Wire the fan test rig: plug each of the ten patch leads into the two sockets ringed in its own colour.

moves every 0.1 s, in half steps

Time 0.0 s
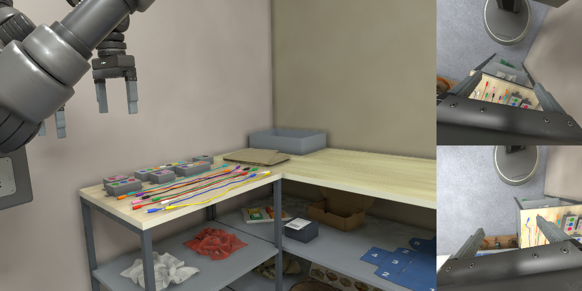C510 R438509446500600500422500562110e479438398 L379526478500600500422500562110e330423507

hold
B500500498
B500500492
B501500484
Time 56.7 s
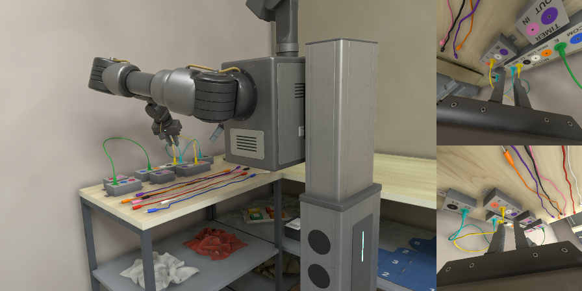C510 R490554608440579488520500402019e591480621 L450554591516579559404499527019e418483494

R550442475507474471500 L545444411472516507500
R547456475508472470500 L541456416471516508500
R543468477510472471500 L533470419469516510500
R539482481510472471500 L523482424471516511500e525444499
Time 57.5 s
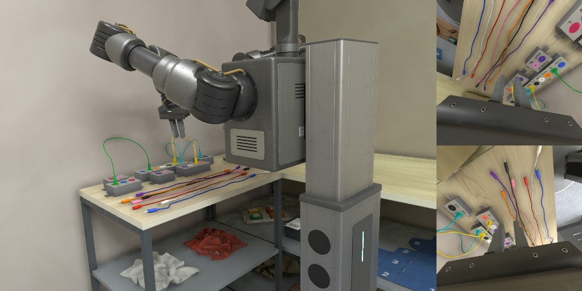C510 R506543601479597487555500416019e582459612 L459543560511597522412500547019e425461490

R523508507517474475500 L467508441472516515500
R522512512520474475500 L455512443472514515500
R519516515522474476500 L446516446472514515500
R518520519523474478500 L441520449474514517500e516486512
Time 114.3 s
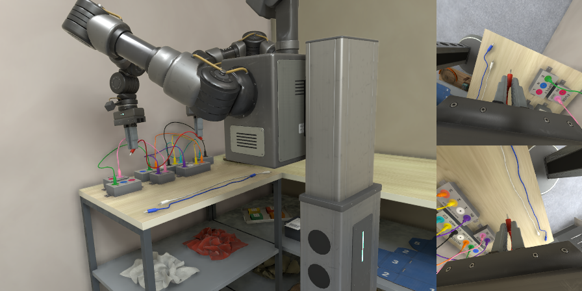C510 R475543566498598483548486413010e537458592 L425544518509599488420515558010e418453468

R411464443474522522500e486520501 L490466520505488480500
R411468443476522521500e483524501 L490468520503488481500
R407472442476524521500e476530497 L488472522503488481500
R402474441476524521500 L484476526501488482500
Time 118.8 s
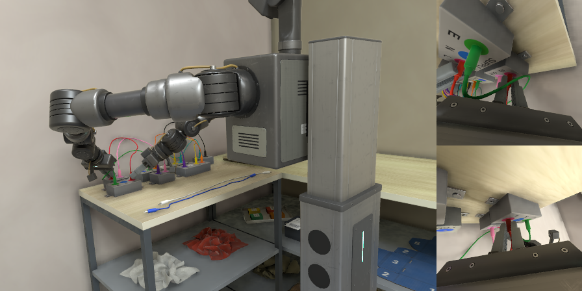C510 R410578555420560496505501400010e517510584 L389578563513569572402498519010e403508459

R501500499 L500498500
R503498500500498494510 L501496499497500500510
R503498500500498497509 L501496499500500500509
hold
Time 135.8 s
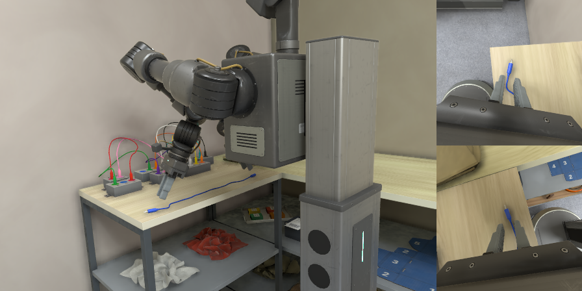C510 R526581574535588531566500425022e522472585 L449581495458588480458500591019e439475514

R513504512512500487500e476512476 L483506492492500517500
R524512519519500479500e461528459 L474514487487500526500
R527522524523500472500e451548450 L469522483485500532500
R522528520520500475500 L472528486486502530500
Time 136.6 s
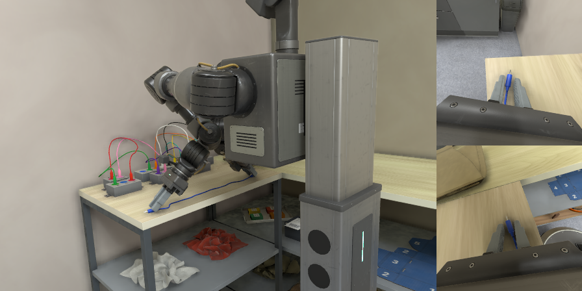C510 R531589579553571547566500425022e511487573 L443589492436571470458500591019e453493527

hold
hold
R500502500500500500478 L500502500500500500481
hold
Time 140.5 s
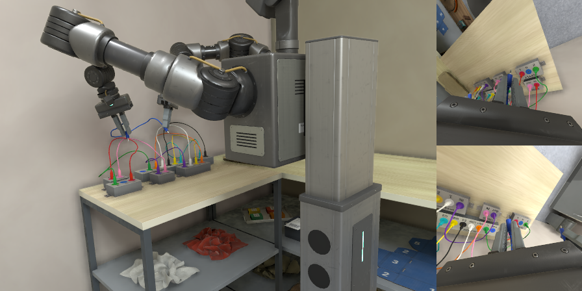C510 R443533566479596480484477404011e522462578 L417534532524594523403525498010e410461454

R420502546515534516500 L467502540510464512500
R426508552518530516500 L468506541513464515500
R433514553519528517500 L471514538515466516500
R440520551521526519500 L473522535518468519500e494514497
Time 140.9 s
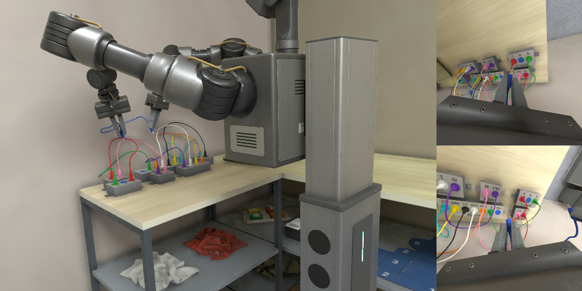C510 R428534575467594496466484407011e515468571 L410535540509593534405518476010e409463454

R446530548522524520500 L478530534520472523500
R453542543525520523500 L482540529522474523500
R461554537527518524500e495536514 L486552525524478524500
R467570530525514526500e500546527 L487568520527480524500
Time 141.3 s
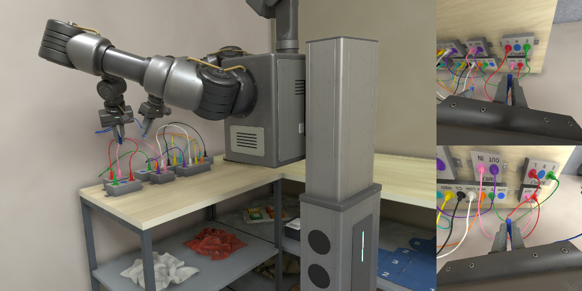C510 R418542584454587516454492412011e512475570 L406543546487587547409508460010e407469454

R474584520527512527500e500566533 L491582516527484524500
R482600514525510526500e500588535 L495596512525488523500
R489606509524506522500e500600530 L498604509522492520500
R496598504516504515500 L499598504516496515500
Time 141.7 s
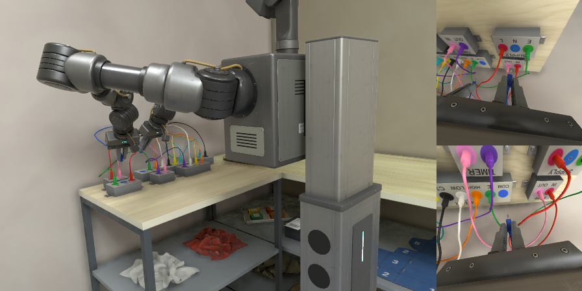C510 R414558587443576532449498414011e512491576 L405558549471576558412502453010e403483455

R500580500509502508500 L500582500510498509500
R501554499504500504500e500548506 L500554497
R503536500e503540508 L500536497
R501520501 L500520500
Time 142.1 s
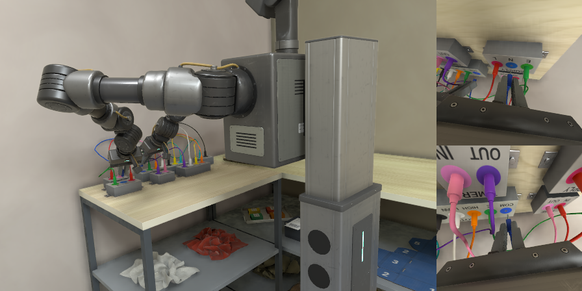C510 R414573587440571537448500415011e512502577 L404573549466570562412500452010e402494455

R501514501 L501514501e500504506
R501508499 L501510501
R501508499 L501508499
R500510500 L501510499
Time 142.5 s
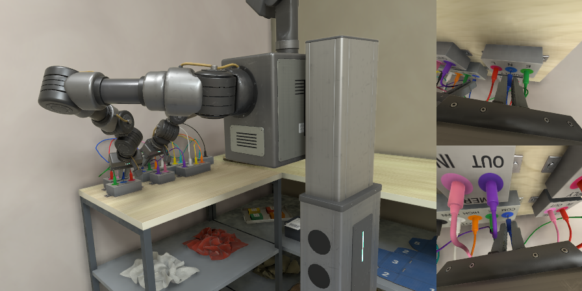C510 R414575587440571537448500415011e512504578 L404576549466571562412500452010e402495456

R499512499 L500512500
hold
R500508500
hold
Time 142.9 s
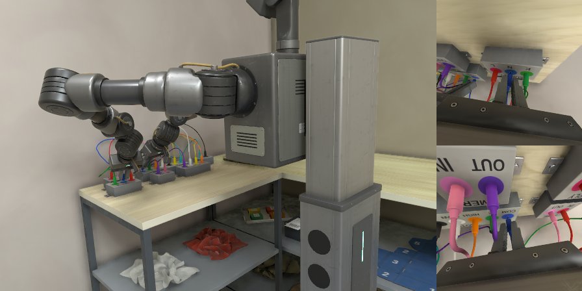C510 R414576587439570537448500415010e512505577 L404577549466570562412500452010e402496455

hold
hold
R500512500 L500512500
R500520500 L500520500
R500526500 L500526500
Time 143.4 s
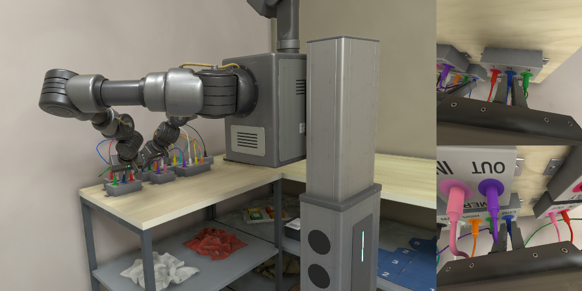C510 R414577587439570538448500415010e512505577 L405578549465569563412500452010e402497455

R499532499 L499532501
R497538500 L499538501
R497538500 L499536501
R500538500 L500538500
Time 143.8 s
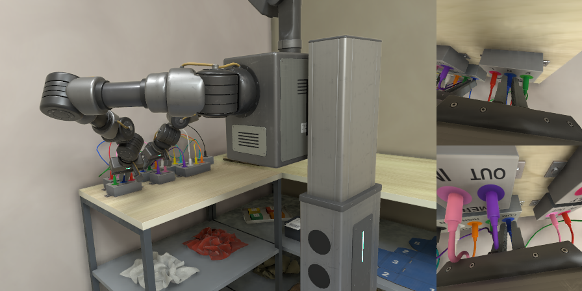C510 R414578587438568538448500415011e512507577 L404579549464568564413500451010e402499455

hold
hold
hold
hold
R500518500 L500520500
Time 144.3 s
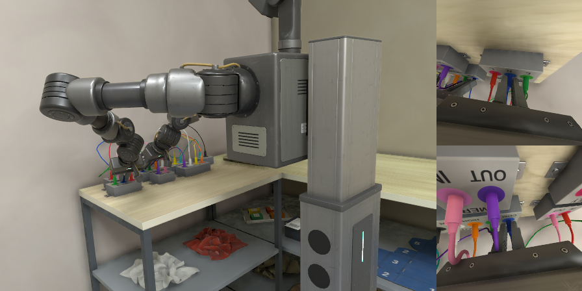C510 R414579587437568539448500415010e512508577 L404579549464567565413500451010e402499455

R501504499 L501504499e501478511
R501500499 L501500499e500480508
R501498499497500497510 L501498499496502499510e500488506
R501498499499500499509 L501498499499500499509
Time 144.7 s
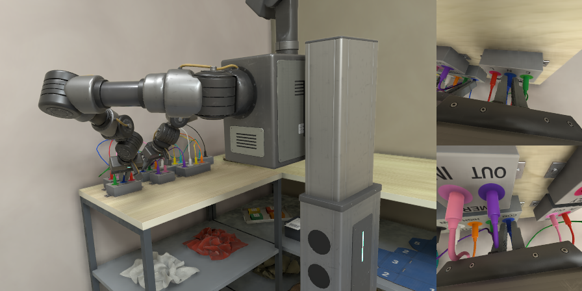C510 R414579587439570537448500415011e512506578 L404579549466570563412500452010e402497455

hold
hold
R503498500 L501496499
R511488494 L507486490
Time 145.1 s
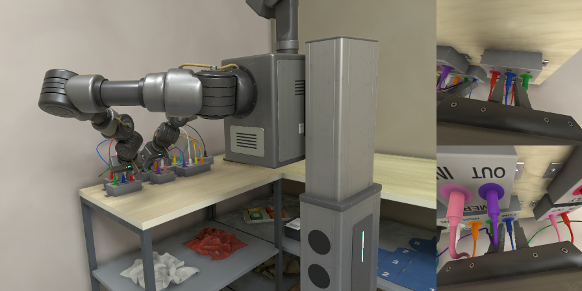C510 R414578587440571537448500415019e512506578 L405578548466571562412500452019e402496455

R525472485 L513472477499502501500
R544454472499496499500e520452534 L522454461497504500500
R558440463498494496500 L529440450494506497500
R569432457497488492500 L529432445493510496500
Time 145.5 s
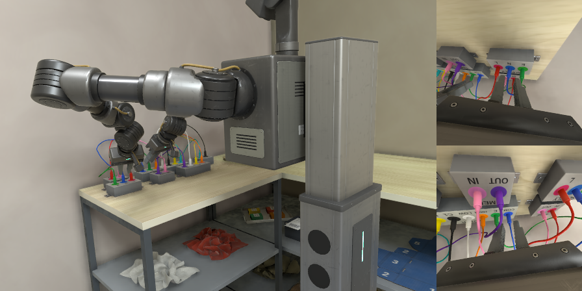C510 R423568581440572534451500413019e516498584 L409568540469572562411500455019e402491449

R574430451494484489500 L529430445488516495500e506440443
R578434450492478485500 L526434445484522494500e508440440
R580438445491474481540 L524436446480526492540e511444443
R581448447492470476500 L522446447477530493500e513456447
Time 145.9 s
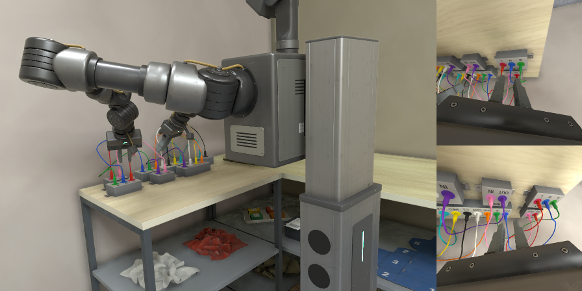C510 R439555571443579521465500406019e524485591 L414555529481580557405500469022e403480438

R578454450493470475500 L519454450477532493500e515460457
R574464454493468475500 L516464453476532494500
R570470458493468475500 L513470455476532494500
R569476466496468475500 L509474454476532497500
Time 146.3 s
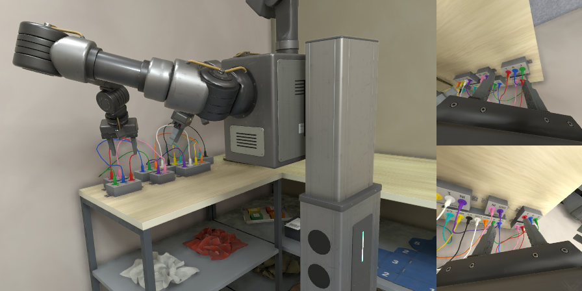C510 R453548562454588507486500401059e530476595 L417548520496588547400500491059e406473430

R567482471496468475500 L503480455474532498500
R566486481499468475500 L498484452475532501500
R562488491499468475500 L492490452475530501500
R555492504500472479500e520476508 L487494455479526502500
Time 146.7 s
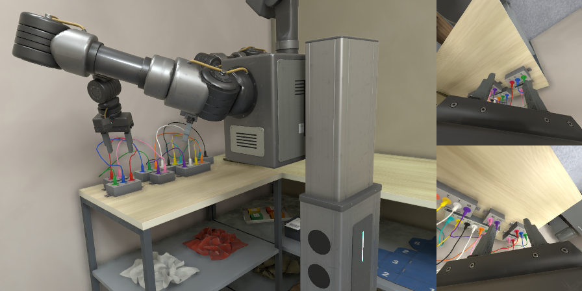C510 R466545559468595498507501400059e534472597 L416545510504595531401500512059e408469428

R543496509501478482500e519470503 L484496464485520502500
R526500507e511476499 L488498478490512502500
L495500490
R503502500
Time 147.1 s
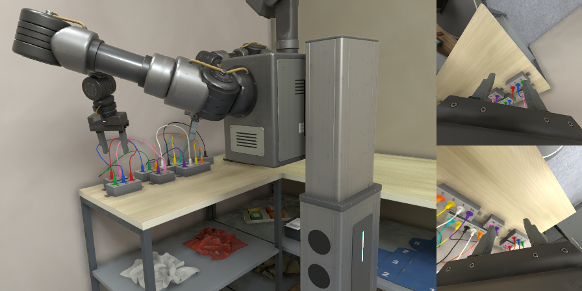C510 R470545560474597496515500401059e537467597 L414545506505597526402500519059e408467428

L501500501500500500500
hold
R500500500500498500500 L500500500
hold
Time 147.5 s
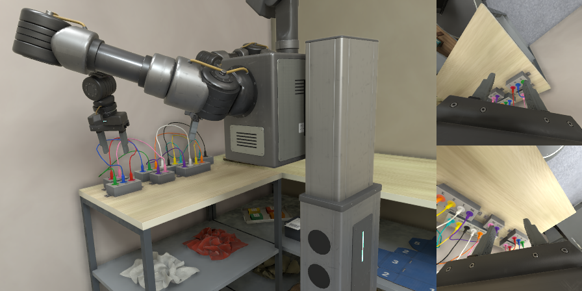C510 R470545560474597496515500401059e537467598 L414545506505597526402500520059e408467428

hold
hold
hold
hold
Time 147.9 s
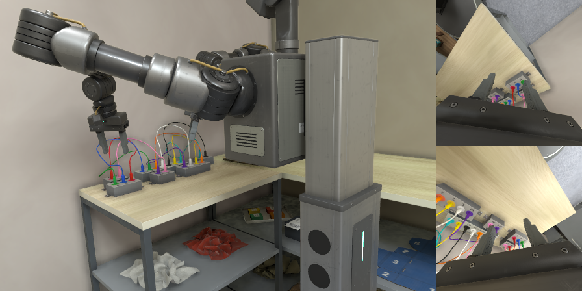C510 R470545560474597496515500401059e537468598 L414545506505597526402500520059e408467428

hold
hold
hold
hold
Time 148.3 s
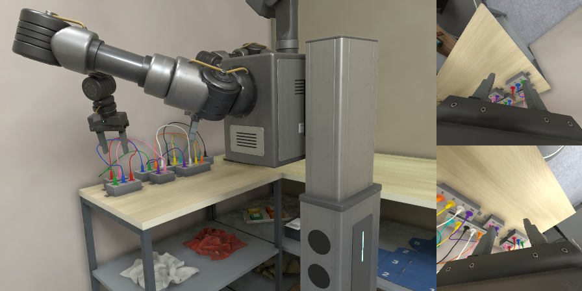C510 R470545560474597496515500401059e537468598 L414545506505597526402500519059e408467428

done
